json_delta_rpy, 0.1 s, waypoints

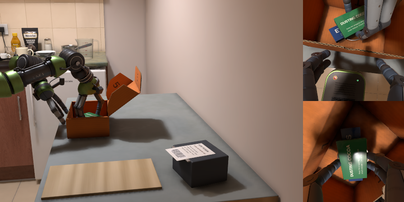R 479 12 49, 0 0 -100, -78 -63 0, 53, tips 0 -35 145, 12 35 147, -12 35 147. L 375 3 54, 50 -1 -87, 6 -100 4, 100, tips 0 59 145, 12 -58 146, -12 -58 147. Base. Camera 522 -1218 444, 15 95 -27, 99 -16 0

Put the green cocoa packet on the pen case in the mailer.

{"right": {"position": {"x": 0.9, "y": 0.4, "z": 0.0}, "rotation": {"roll": 0.1, "pitch": -0.2, "yaw": 0.0}, "grip": 0.46, "thumb": {"thumb_x": 0.0, "thumb_y": -3.7, "thumb_z": 0.0}, "index": {"index_x": 0.0, "index_y": 3.4, "index_z": 0.0}, "middle": {"middle_x": 0.0, "middle_y": 3.4, "middle_z": 0.0}}, "left": {"position": {"x": 0.1, "y": -0.1, "z": 0.0}, "rotation": {"roll": 0.0, "pitch": 0.5, "yaw": -0.2}, "grip": 0.80, "thumb": {"thumb_x": 0.0, "thumb_y": 0.3, "thumb_z": 0.0}, "index": {"index_x": 0.0, "index_y": -0.4, "index_z": 0.0}, "middle": {"middle_x": 0.0, "middle_y": -0.2, "middle_z": -0.1}}, "base": {"forward": 0.0, "left": 0.3, "turn_left": 0.0}}
